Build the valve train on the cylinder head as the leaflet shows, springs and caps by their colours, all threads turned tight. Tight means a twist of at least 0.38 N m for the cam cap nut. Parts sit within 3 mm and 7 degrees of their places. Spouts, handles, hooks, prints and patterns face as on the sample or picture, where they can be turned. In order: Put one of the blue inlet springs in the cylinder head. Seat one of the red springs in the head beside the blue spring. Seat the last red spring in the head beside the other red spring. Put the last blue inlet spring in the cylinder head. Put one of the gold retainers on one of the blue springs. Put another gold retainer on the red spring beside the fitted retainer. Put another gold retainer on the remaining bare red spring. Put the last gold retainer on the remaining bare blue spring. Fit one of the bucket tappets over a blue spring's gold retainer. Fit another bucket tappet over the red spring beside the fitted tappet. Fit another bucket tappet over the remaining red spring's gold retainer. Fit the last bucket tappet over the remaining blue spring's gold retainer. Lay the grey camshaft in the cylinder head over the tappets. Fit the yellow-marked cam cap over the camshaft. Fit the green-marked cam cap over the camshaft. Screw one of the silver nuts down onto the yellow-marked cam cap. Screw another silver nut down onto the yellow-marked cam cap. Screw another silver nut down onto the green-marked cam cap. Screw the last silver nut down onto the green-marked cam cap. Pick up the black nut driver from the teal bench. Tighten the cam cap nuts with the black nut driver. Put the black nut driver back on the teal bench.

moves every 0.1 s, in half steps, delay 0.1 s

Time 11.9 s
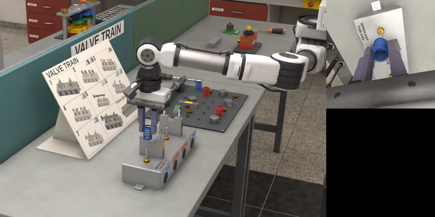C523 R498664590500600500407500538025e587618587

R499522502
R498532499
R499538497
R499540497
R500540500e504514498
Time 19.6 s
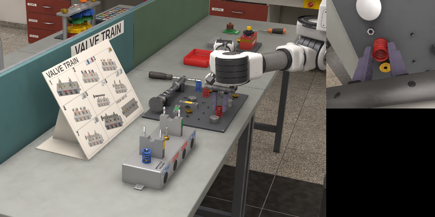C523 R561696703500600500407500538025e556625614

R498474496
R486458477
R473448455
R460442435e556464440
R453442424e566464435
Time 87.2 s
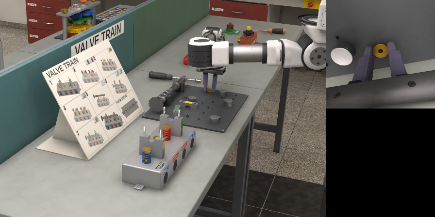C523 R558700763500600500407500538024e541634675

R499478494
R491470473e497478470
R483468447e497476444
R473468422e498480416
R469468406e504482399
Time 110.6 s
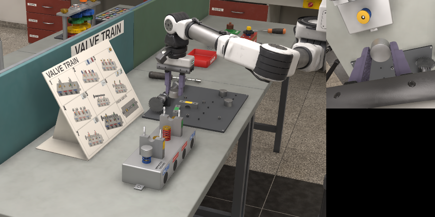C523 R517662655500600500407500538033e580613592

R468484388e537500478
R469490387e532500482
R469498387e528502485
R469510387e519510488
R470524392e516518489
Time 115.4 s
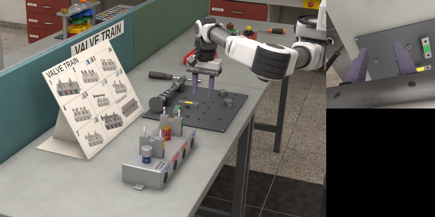C523 R545672680500600499407500538043e573613597

R553532594501500498500e427506568
R553534594e427506577
R554534592e429506585
R555534593e431512593
R554536592e435512601
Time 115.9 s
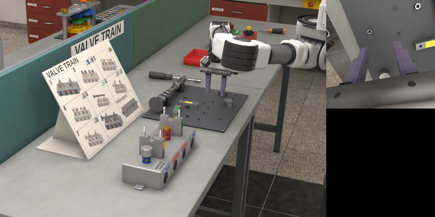C523 R557680703500600499407500538043e558614613

R552536591
R549534584
R543530576
R530524554
R519514533
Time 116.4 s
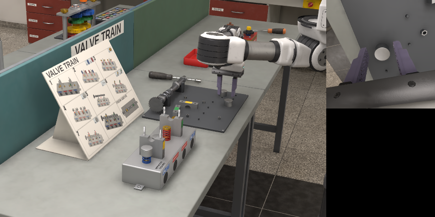C523 R570689725499600500407500538043e544619640

R509506515501500498500
hold
hold
hold
R498518499e500502500
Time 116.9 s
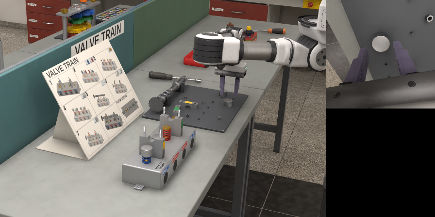C523 R573691730500600500407500538043e542621646

R498534499
R500540500
R500532500
R500520500
hold
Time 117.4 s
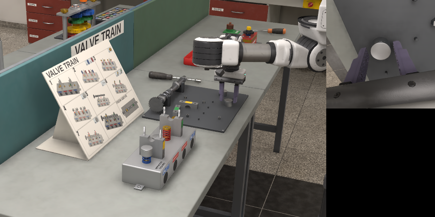C523 R573698730500600500407500538043e542624646

hold
R500500500500500500460
R500500500500500500460
R500500500500500500460
R500500500500500500460
hold
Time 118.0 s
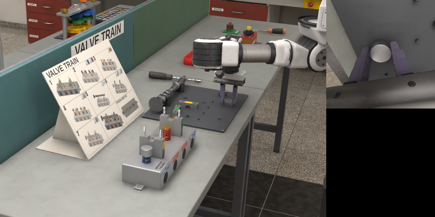C523 R572699730500600500407500538033e542624647

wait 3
R500488500
R499476494
R486462477
R472454457
R462446436e531462416
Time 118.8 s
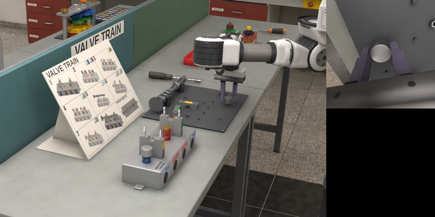C523 R572695728500600500407500538032e543622644

R456444423e542462401
R450446417e552464396
R448450414
R446452413499500502500
R448452414
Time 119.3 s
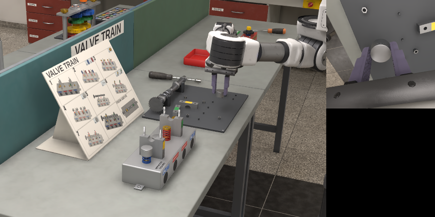C523 R560681709500600500407500538032e554614619

R448454414e567488422
R447456411e569488430
R445460410e567494438
R445462410e564496446
R443464409e559498454
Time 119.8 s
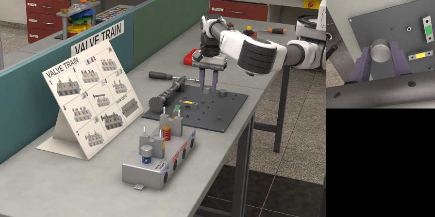C523 R547669685500600500407500538032e572611599

R443466409499500502500e555498461
R443468409e547500470
R443472406e545498473
R444476404e536502480
R444482404e529506483
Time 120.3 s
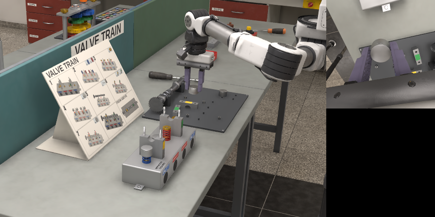C523 R532660661500600500407500538032e585611589

R442490403e522506488
R441498405e518504490
R445514407e509514494
R448532414e507524493
R461554434e500530496
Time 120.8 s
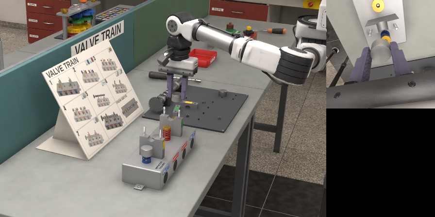C523 R517659634501600501407500538032e591615585

R472566457e500534496
R487558480e499530497
R495538492e501516498
R500518500e504508498
hold
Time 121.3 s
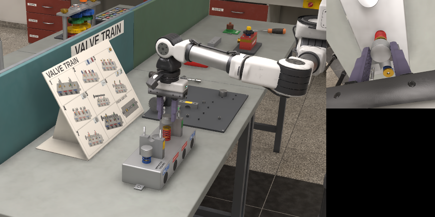C523 R512672626500600500407500538032e591621584

hold
hold
R499512502
R501526503
R501532503
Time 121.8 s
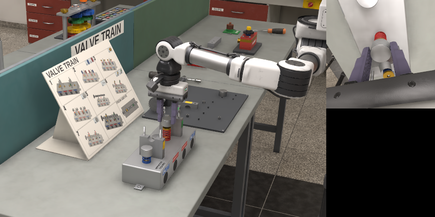C523 R512674626500600500407500538032e591622584

R502526501
R500522500
R500526500
R500514500
R500506500
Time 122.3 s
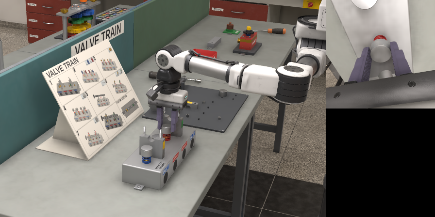C523 R512680626500600500407500538032e591625584

hold
hold
R500500500
hold
hold
hold
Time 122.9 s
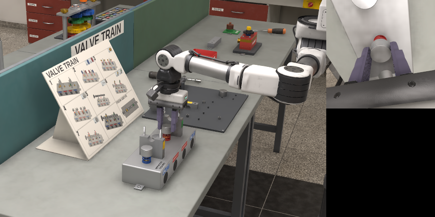C523 R512680626500600500407500538032e591626584

R498502499500500500510
hold
hold
hold
hold
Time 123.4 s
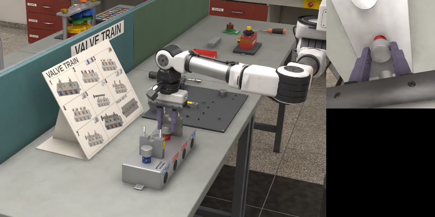C523 R512680626500600500407500538037e591626584

hold
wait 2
R500488500
R502472501
R502442504
R505422510e498460503
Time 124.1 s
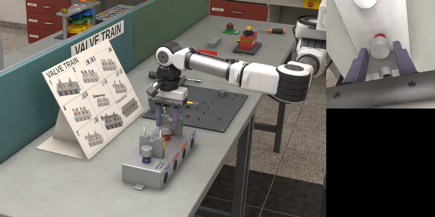C523 R512676626500600500407500538042e591625584

R513420529e497456505
R524436552500500500503e493462507
R538462580e490476508
R545482598e480480513
R550500606e474492515
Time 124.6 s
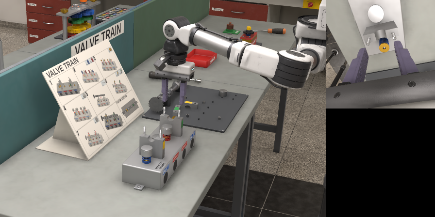C523 R518661639500600500407500538045e590615586

R549512608e468496518
R550520609e459500524
R552522607e454500528
R550524606e448502534
R548526605501500498500e443496543
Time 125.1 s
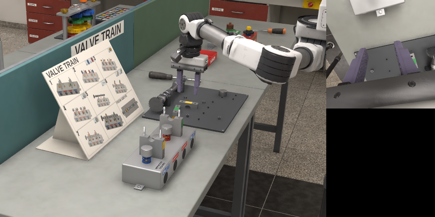C523 R531664667499600500407500538045e581614591

R548526605
R549528603
R549530603e433502567
R548530605e433500571
R548530605e431502585
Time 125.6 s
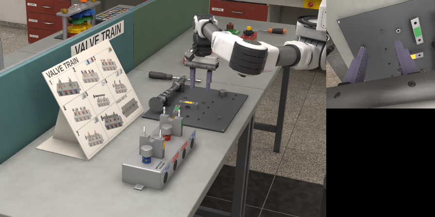C523 R543672694500600499407500538045e565614605

R551532604e434506591
R549532603e439506599
R547532602501500498500
R547532602
R549532603e457516615
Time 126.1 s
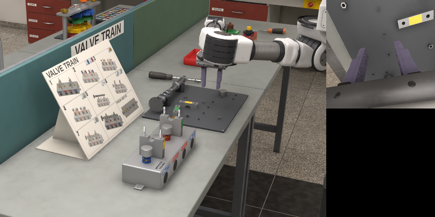C523 R555680721500600500407500538045e548615629

R549532603e467512623
R547532602500500500500e475514621
R544532596e484522614
R538528587e493520604
R529520563e497514573
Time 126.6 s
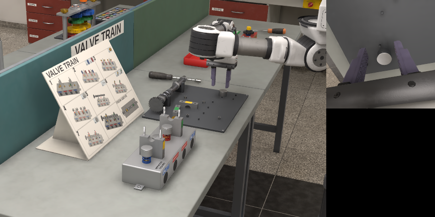C523 R567688748500600499407500537045e540619660

R518512539e500510545
R507506519
hold
hold
hold
R499516497
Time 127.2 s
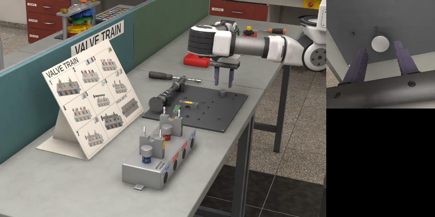C523 R571691755500600500407500537045e540622671

R501534498
R500540500
R500534500
R500520500
hold
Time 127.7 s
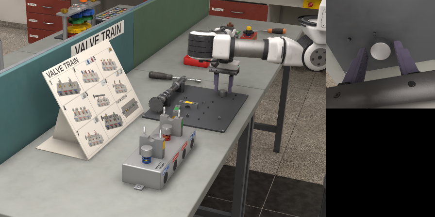C523 R570698755500600500407500538045e540626672

hold
R500500500500500500460
R500500500500500500460
R500500500500500500460
hold
R500500500500500500466
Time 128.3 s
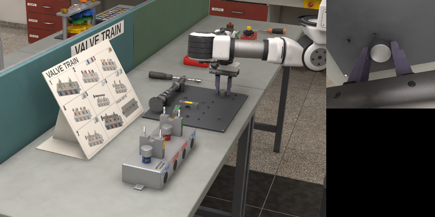C523 R571699755500600500407500537033e540626672

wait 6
R501488498
R499474494e499480490
R489464477e499472471
R476458455
R466460430
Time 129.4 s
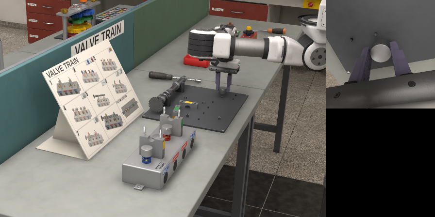C523 R570695753500600500407500538032e540623669

R459462414
R454468403e519476389
R453470401e527476387
R453474401e534482387
R452476402e540488393
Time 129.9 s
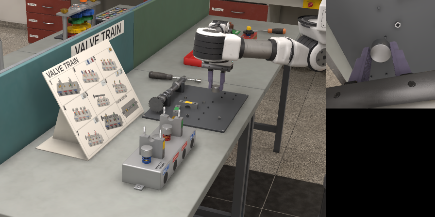C523 R559685731500600500407500538032e543618643

R452480402e546492395
R452480402e552494400
R453480401e558492406
R453482401e562494411
R453482401e565496418
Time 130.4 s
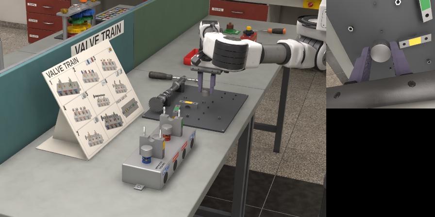C523 R547680705500600500407500538032e556615616

R451484400499500502500e566496428
R451484400e565496437
R451486400e563498443
R450486401e560502448
R451488400e555506456
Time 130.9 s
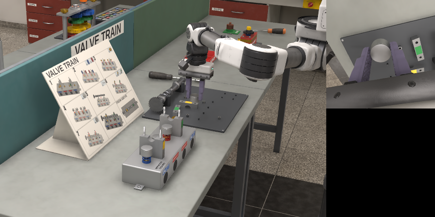C523 R535675679500600500407500538032e573615597

R451488400e551504463
R453490401e548502468
R456492407e538502476
R461494419499500502500e529502483
R470498442e518502490
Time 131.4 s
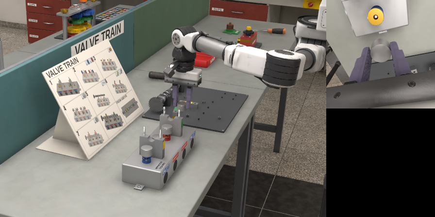C523 R522672651501600500407501538032e587616587

R483500463e510500495
R492500483
R497500493
hold
hold
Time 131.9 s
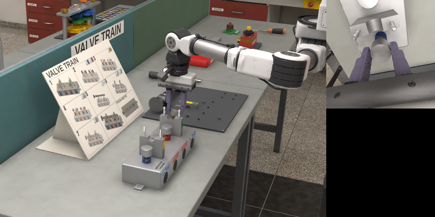C523 R519672644500600499407500538032e588616587

R501512503
R501526506
R501532506
R501528503
R500522500
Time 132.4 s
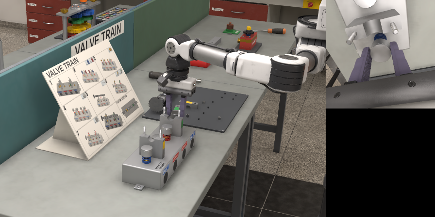C523 R519678645500600499407500538032e587619586

R500518500
R500510500
hold
hold
R500500500
hold
hold
hold
R500500500500500500510
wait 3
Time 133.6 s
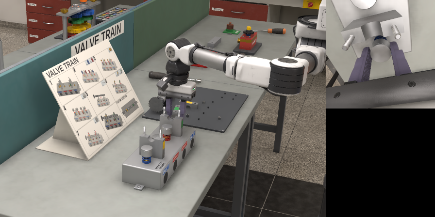C523 R519680645500600499407500538032e587621586

hold
hold
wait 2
R500490500
R501478503
R500464519
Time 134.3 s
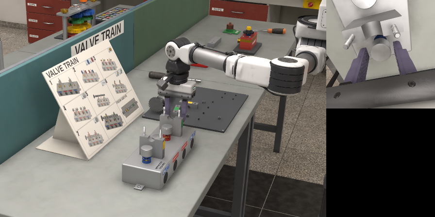C523 R519678645500600499407500538042e587620586

R499456539500500500492
R499460570e456476529
R499474593e443478540
R499490608e432486550
R500500610e431494554
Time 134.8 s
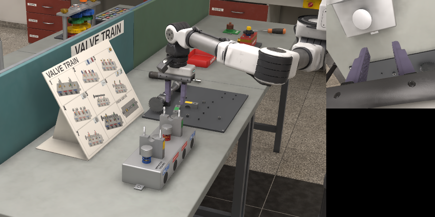C523 R519670661500600499407500538034e580615592

R498508609e430500560
R498512609e432502564
R498514609e435504568
R499518608501500498500e439502573
R499520608e441508576
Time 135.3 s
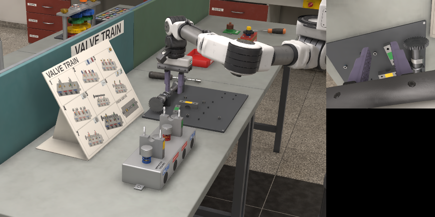C523 R518673692500600499407500538034e559615612

R499522608e445508581
R499524608e449510586
R500526606e454512589
R499524605e459512592
R499526605e466514589
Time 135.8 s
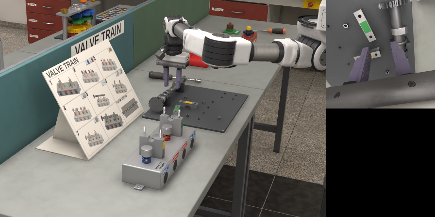C523 R518678717500600500407501538034e548617630

R498526598
R500524584
R498518560
R500510538
R499504516
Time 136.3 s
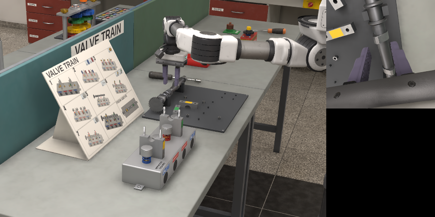C523 R518684739500600500407500538034e541621651

hold
R500500500
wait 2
R500510500
R500522500
R500536500e499514502
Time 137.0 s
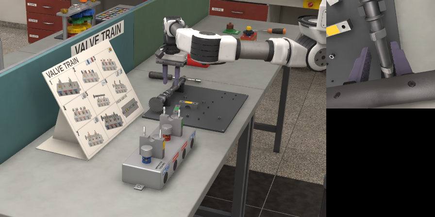C523 R518686740500600500407500538034e541623653

R502544501e498514503
R502538501
R500526500
R498514499
R500504500
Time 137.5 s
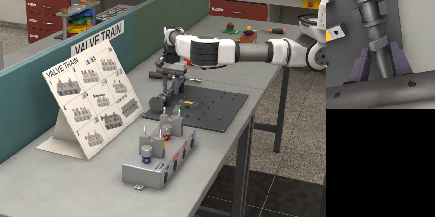C523 R518694740500600500407500538034e541626653

hold
R500500500500500500466
hold
R500500500
hold
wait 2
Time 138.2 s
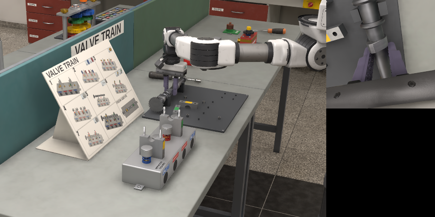C523 R518695740500600500407500538022e541626653

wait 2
R501486498
R499470497
R500446488
R499430476e506462475
R494420445e513458449
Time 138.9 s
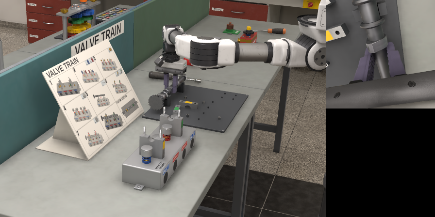C523 R518691739501600500407500538022e541625652

R489424418e520458430
R489430399e527464414
R490440390498500499500e534470411
R489444388e538476411
R489448388e544478414
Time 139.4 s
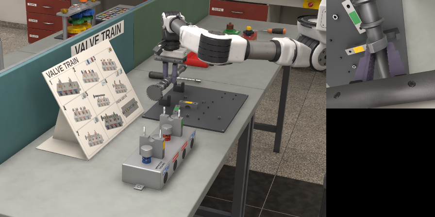C523 R516674719501600500408500538022e546616634

R489450388498498499500e547476421
R490452386e551476425
R489454385497500498500e554480428
R489458385e552488435
R489460385499498497500e554488439
